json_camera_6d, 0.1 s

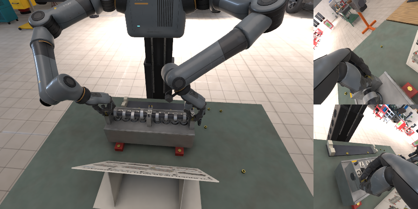R -233 33 708, 1 73 69, 83 -38 40, 4, tips 17 37 123, 25 58 124, 6 57 124, -14 42 56. L 157 54 677, 2 72 70, -98 -14 17, 4, tips 17 -35 123, 24 -57 124, 6 -55 124, -13 -42 57. Base. Camera 704, -2 -72 -69
{"right": {"position": [-0.233, 0.033, 0.708], "rotation": [-0.551, -0.568, 0.611, 0.834, -0.385, 0.395], "gripper": 0.004, "thumb": [0.017, 0.037, 0.123], "index": [0.025, 0.058, 0.124], "middle": [0.006, 0.057, 0.124], "ring": [-0.014, 0.042, 0.056]}, "left": {"position": [0.157, 0.054, 0.677], "rotation": [-0.216, 0.683, -0.698, -0.976, -0.138, 0.168], "gripper": 0.004, "thumb": [0.017, -0.035, 0.123], "index": [0.024, -0.057, 0.124], "middle": [0.006, -0.055, 0.124], "ring": [-0.013, -0.042, 0.057]}, "base": [0.000, 0.000, 0.000]}

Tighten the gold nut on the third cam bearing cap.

{"right": {"position": [-0.232, 0.032, 0.709], "rotation": [-0.129, -0.678, 0.724, 0.991, -0.102, 0.081], "gripper": 0.000, "thumb": [0.018, 0.047, 0.119], "index": [0.024, 0.053, 0.122], "middle": [0.006, 0.053, 0.122], "ring": [-0.013, 0.043, 0.056]}, "left": {"position": [0.158, 0.053, 0.677], "rotation": [-0.595, 0.568, -0.569, -0.803, -0.402, 0.439], "gripper": 0.000, "thumb": [0.017, -0.046, 0.120], "index": [0.024, -0.054, 0.123], "middle": [0.006, -0.050, 0.122], "ring": [-0.013, -0.041, 0.057]}, "base": [0.000, 0.000, 0.000]}
